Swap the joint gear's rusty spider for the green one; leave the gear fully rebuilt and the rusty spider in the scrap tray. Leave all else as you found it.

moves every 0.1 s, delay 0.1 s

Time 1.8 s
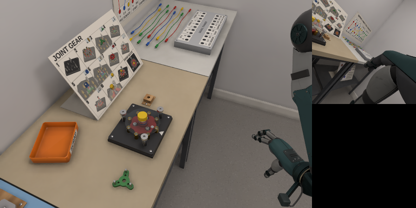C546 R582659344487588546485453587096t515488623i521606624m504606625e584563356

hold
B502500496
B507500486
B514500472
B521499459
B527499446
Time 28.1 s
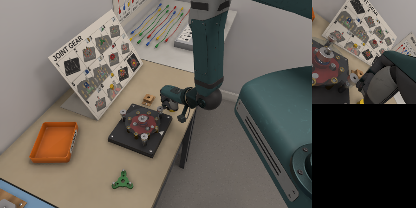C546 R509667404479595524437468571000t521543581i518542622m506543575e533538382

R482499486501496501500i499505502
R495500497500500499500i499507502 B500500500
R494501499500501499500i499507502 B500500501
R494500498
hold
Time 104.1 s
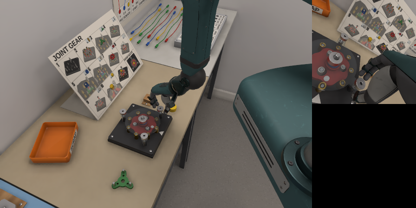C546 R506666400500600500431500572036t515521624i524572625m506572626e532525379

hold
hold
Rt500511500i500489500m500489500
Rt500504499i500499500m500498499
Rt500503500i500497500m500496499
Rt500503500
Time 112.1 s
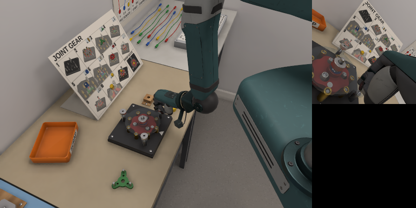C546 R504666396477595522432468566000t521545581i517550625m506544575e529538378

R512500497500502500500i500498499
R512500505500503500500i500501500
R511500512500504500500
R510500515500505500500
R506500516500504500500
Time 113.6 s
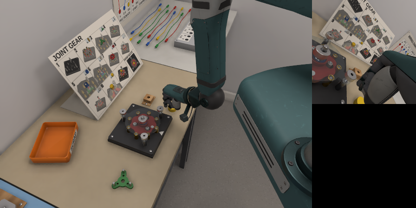C546 R512666404479595524439468572000t521544581i517547624m506544575e535538384

R499481501495500495500
R499482501491500492500
R499482502489500491500
R499483502490500491500
R499489501493500494500
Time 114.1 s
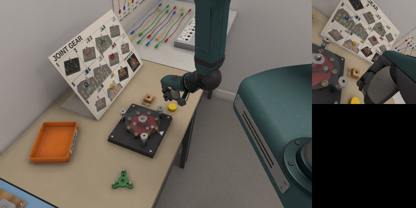C546 R512657405490599512436484575000t521544581i517547624m506544575e536523382

hold
hold
hold
Rt500500502i500504501
Rt499498517i499514503m500501511
Rt497481538i501537505m499510532
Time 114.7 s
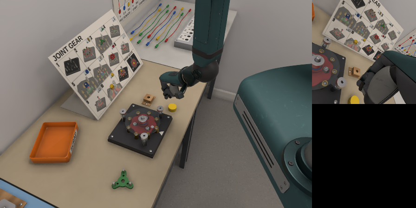C546 R512655405493600507436490576000t521544581i517547624m506544575e537517380

Rt494458540i503546502m499539546
Rt495448524i504544497m501559536
Rt497462505i506526495m502550516
Rt500483498i504513497m501524503
Rt500494498m500509499
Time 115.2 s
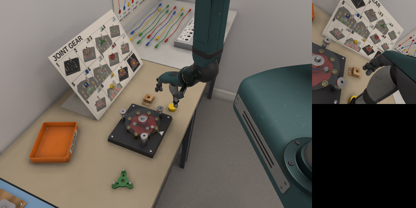C546 R512655405493600507436490576090t515494625i521600626m506597626e537517380

hold
hold
R495500496498498498500t500510501i500493501m500494500
R489503492496496496500t500517501i500485501m500487500
R486510490495496495500t500516501i500487500m500487500
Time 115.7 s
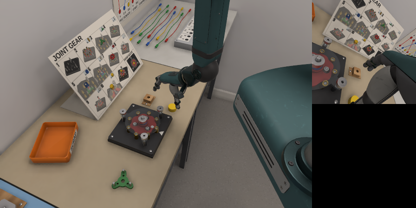C546 R511655404494600506435491575096t515490623i523603625m506604625e537517380

R486516490495496496500t500513500i500489500m500488500
R491512493497497497500t500514500i500489500m500488500
Rt500514500i500488500m500488500
Rt500511500i500489500m500488500
Rt500503500i500495500m500489500
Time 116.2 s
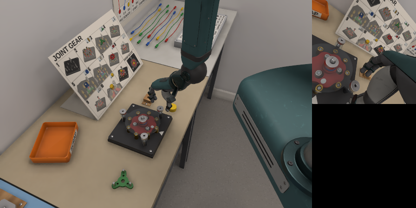C546 R506660400500600500430500572052t515515624i523581626m506583625e533519378

Rt500502500i500495500m500495500
Rt500498500i500499500m501500500
Rt501511498i500493499m500496499
Rt500502500i500498500m500498500
Rt501513498i500493499m500493499
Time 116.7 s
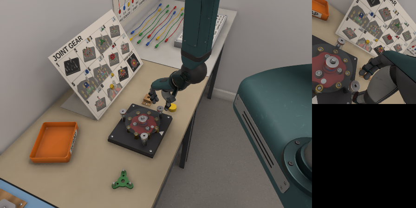C546 R506660400500600500430500572037t515521624i523573625m506574625e533519377

Rt499496501i500501501m500500501
hold
Ri500503500
hold
hold
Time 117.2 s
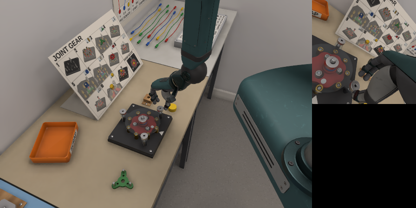C546 R506660400500600500430500572034t515522624i523571626m506572626e533519377

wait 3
R500501500
R500508500
R500516500
R500516500
R500512500
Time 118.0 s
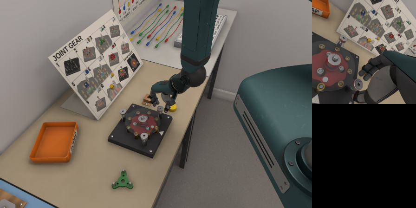C546 R506664400500600500430500572036t515521625i523572625m506572626e533523378

R500506500
R501502500
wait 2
Rt500507500i500495500m500494500
Ri500489500
Rt500506500m500494500
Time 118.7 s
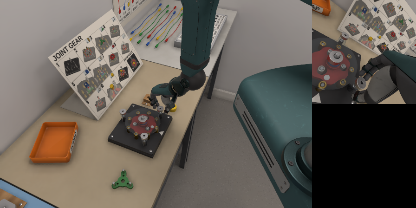C546 R506667400500600500430500572033t515522625i523571625m506571626e532526379

Rt500505500i500501500m500494500
Rt500503500i500500499m500499500
Rt500504499i500496499m500498499
Rt501507498i499493499m500495497
Rt501505498i499494499
R501499499t501506498
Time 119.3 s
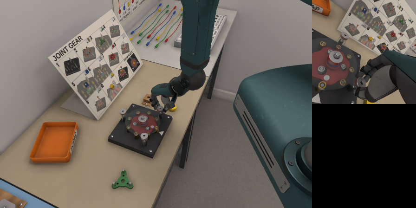C546 R506667400500600500430500572020t515530624i524565625m506566626e532526379

R501494499t501507498i499495499
R502487500t501508498i499494499m500494498
R505482503500502500500t501509497i499493498
R511482508500504500500t500506498
R521492518500507500500t500503499i500497499m500497499
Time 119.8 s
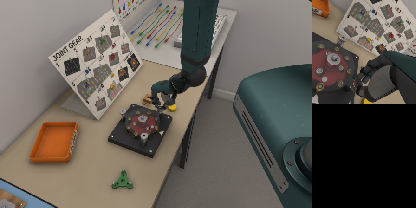C546 R507662401500600500431500572009t516537622i523560625m506561624e533522378

R531504527500510500500t500503500i500498500
R535514530500511500500t499493503i501504502m500503502
R535520529500511500500t500497501i500502501m500500501
R532526527500509500500t499494502i501503501m500502502
R528530523500508499500
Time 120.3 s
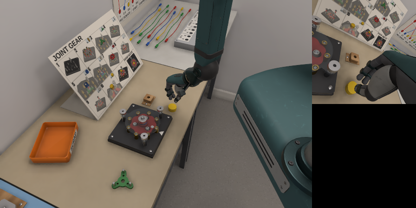C546 R521665412500600499444500583010t516535623i523560625m506561625e543524387

R521530516500506500500
R513526510501504500500i500501500
R507519505
R503514503
R501510501
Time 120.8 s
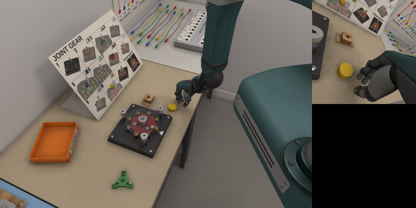C546 R530679420500600499452501588014t515532624i524561625m506561626e549538393

R501508500
hold
hold
hold
R500491500
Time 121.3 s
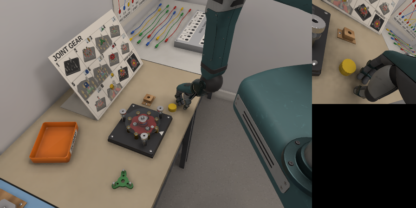C546 R531682420500600500452500588014t515532624i524561625m506561626e549542394

R499480499
R495468495502498501500
R490461490505497503500
R483459484508495505500
R477462478510493507500
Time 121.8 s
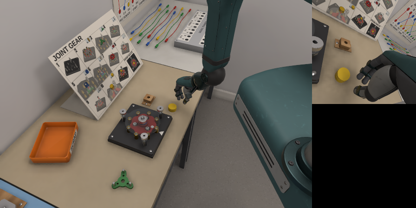C546 R529670418498600503450496586014t515532624i524561625m506561626e548531392

R473469474511491508500
R472478473511490508500
R474487476510491508500
R479493480508493508500
R488498488505496505500
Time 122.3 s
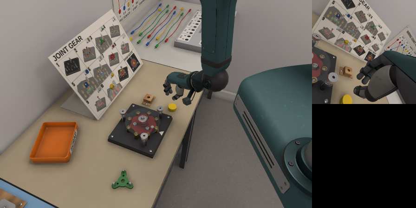C546 R515656407484596521440474575014t515532624i524561625m506561626e539525384

R495500495
hold
hold
Ri500501500
Rt515505500i501514502m500506502
Rt538522491i503539499m500522505
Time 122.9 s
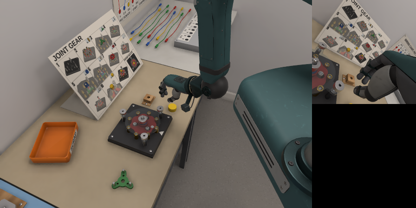C546 R512655404479595525438468572014t515532624i524562625m506561626e536527382

Rt548539477i503566483m500562497
Rt534551462i501560474m498573484
Rt503553457i499537478m498561474
Rt494533471i499514488m498532478
Rt490515488i500506493m499508492
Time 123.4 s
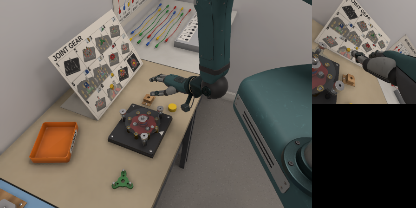C546 R512655404479595525439468572035t570587587i527636605m505640615e536527382

Rt495501501i497493507m499495504
Rt496488509i491464524m499459520
Rt489473513i491430527m500413505
Rt478461508i495422514m502408468
Rt468456496i499449501m503442449
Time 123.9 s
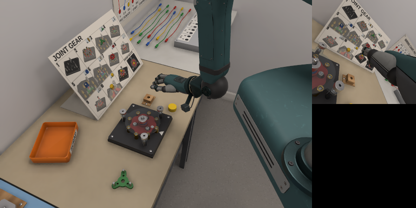C546 R512655404479595525439468572000t554590585i518604625m503602626e536527382

Rt476468493
Rt487483495i500494498
Rt494496497i500497499
R500501500t498498499m500500499
R500506500t498498500
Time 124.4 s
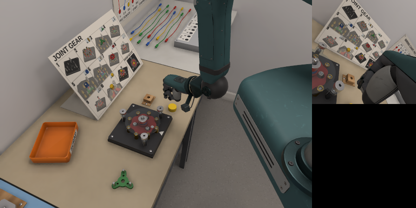C546 R512655404479595525438468572000t524546581i517550625m506544575e536527382

R500513500
R501519500i500501500
R500521501t499500500
R500519500
R499515499i500502501
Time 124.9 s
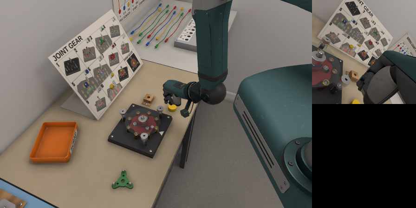C546 R512662405479595525439468572000t522544581i518546624m506544575e535534383

R492508499500498500500i500502501
R484502498500497500500
R483500495500496500500
R486500491500496500500
R488500485500496500500i500497499
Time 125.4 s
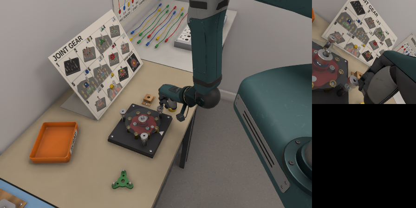C546 R508666404478595524436468570000t521544580i517551625m506544575e533538382

R492500480500496500500i500495499
R499500480500497500500i501494498
R505500483499498500500i501493498
R510500488i501492498
R511500494500501500500
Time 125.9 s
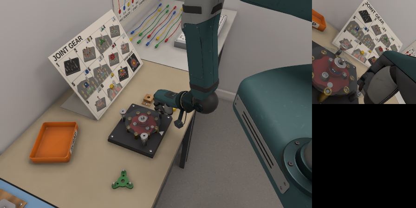C546 R504666396476595522432467566000t521544580i517548625m506544575e529538378

R512500502500502500500i500501500
R512500509500504500500
R511500514500504500500
R509500516500504500500
R502500516500503500500i499504502
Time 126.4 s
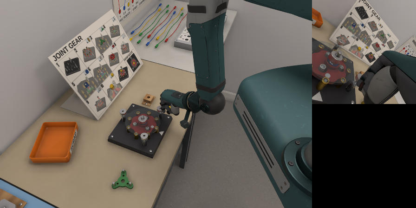C546 R510666398478595523435468569000t521544580i518545623m506544575e532539381

R497500515500502500500i499504502
R499499511500502500500
R504499507500502500500i499505502
R505500503
Ri500499500
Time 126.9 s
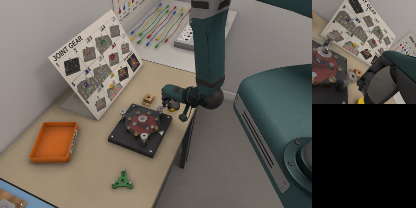C546 R511666404479595524438468572000t521544580i517548625m506544575e534538383

R501500501i500499500
hold
hold
hold
R500492500
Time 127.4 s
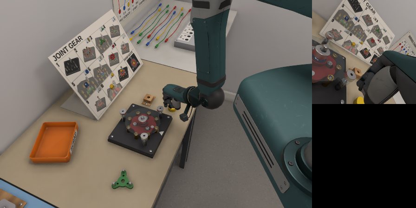C546 R512666405479595524439468572000t521544580i517547624m506544575e535538384

R500484500498500498500
R500481501494500495500
R499482502491500492500
R499483502489500491500
R499484501490500491500
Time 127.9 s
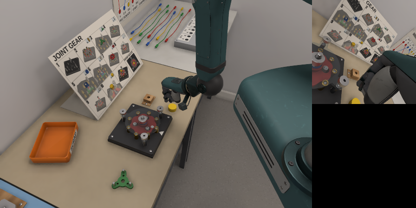C546 R512659405487598516437479575000t521544580i517547624m506544575e536527382

R499489500493500494500
hold
hold
R500500501
hold
hold
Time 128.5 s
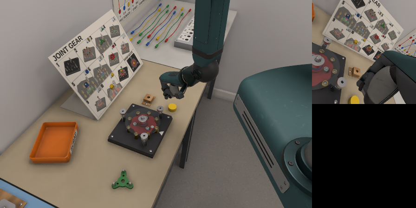C546 R512655405493600507436490576000t521544580i517547624m506544575e537517380

Rt500501502i499504501
Rt499498517i499513503m499501511
Rt497481538i499537505m498510532
Rt494458540i504547502m499539546
Rt495449524i506544498m501559536
Rt497462505i505523496m502550516
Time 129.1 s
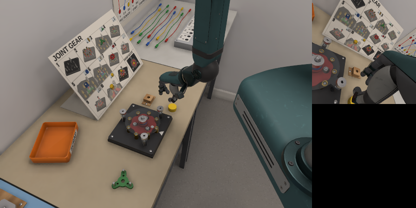C546 R512655405493600507436490576045t517516623i518586629m504567618e538517380

Rt500483498i504512497m502524503
Rt500494498i502508497m501509499
hold
Ri501504499
Rt500505501i501499500m500496500
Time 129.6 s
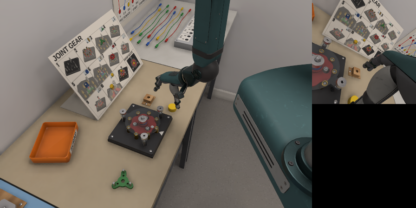C546 R512655405493600507436490576096t515489623i523602625m507606625e538517380

R496500497499498498500t500517501i501489500m500487500
R490501493497497497500t500516501i500487500m500487500
R486508490495496496500t500513500i500490499m500488500
R486516489495496495500t500513500i500489500m500488500
R490514492496497496500t500514500i500487500m500488500
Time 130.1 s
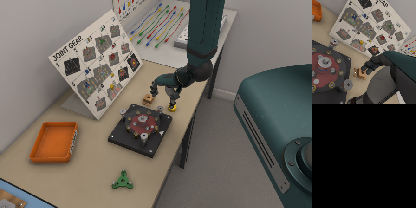C546 R508657402498600502432497573068t515507624i524589625m507590625e535517378

Rt500513500i500487500m500488500
Rt500503500i500490500m500488500
Rt500502500i500495500m500495500
Rt500502500i500497500m500496500
Rt500500499i500499500m500499500
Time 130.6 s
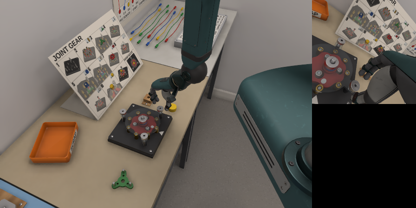C546 R506660400500600500431500572040t515519624i524573625m507574625e533519377

Rt501513497i499492498m499492498
Rt500504500i500498500m500498500
Rt501515497i499493499m500493498
Rt499495501i500504501m500503501
hold
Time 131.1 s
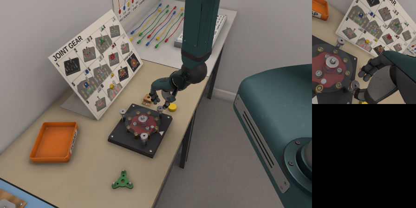C546 R506660400500600500431500572021t516531622i523567625m506568624e533519377

Rt499491502
hold
hold
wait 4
R500507500
R500515500
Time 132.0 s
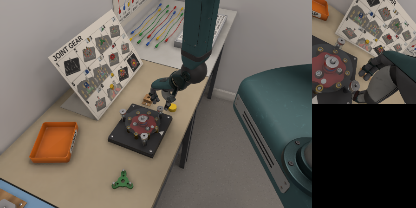C546 R506660400500600500431500572035t515521624i523572625m506572625e533519377

R500517500
R500513500
R500507500
hold
hold
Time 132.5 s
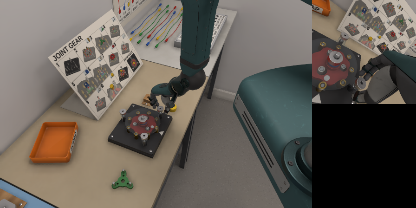C546 R506666400500600500431500572035t515521624i523572625m506572625e532526379

Rt500505500i500497500m500497500
Rt500506500i500489500m500489500
Rt500506500
Rt500505500i500495500m500495500
Rt500504500i500501499m500502499
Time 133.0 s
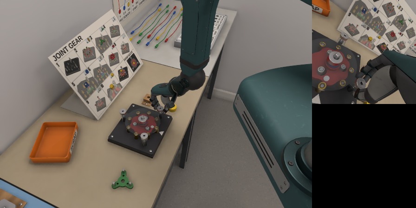C546 R506666400500600500431500572022t515527624i524564626m506565626e532526379

Rt500504500m500502499
Rt500503499i500495499m500495499
Rt501506498i499492499m500492498
Rt501509497i499490499m500490498
R501495499t501510497i499493498m500492497
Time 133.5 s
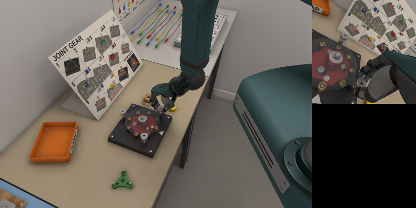C546 R506666400500600500431500572019t515530624i524564626m506565626e532526379

R502488499
R505483502500501500500
R511480507500503500500t500508498
R521487517500506500500i499497500m500496499
R530497527500510500500t500502500m500498500
